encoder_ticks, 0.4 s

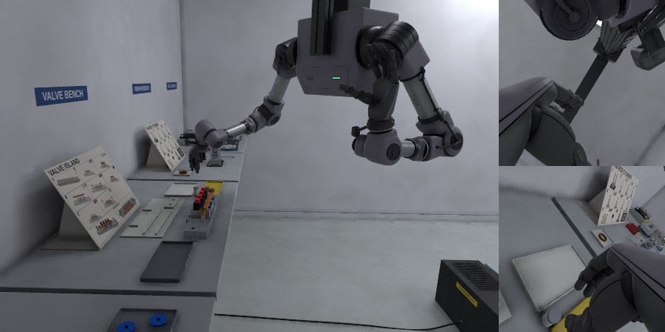R joints -22 42 101 4 -88 109, 285 -585 137, 0 0 -100, -12 -99 0, 33, tips 15 23 125, 23 71 125, 5 70 125, -11 40 66, -27 38 59. L joints -40 11 137 7 69 5, 244 277 573, 76 -17 62, 61 -13 -78, 96, tips 15 12 123, 26 -105 124, 5 -106 125, -16 -106 122, -40 -102 103. Torso joints 668. Base. Camera 943 874 545, -53 -81 -24, -84 54 1
1800,2520,3200,2089,1049,3290,33,15,23,125,23,71,125,5,70,125,-11,40,66,-27,38,59,1591,2178,3612,2132,2831,2100,96,15,12,123,26,-105,124,5,-106,125,-16,-106,122,-40,-102,103,668,0,0,2048

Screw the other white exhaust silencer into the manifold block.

1819,2485,3154,2057,1080,3271,33,16,23,125,23,71,125,5,70,125,-11,40,66,-27,37,59,1591,2180,3612,2134,2831,2098,96,15,12,123,26,-105,124,5,-106,125,-16,-106,122,-40,-102,103,668,0,0,2048
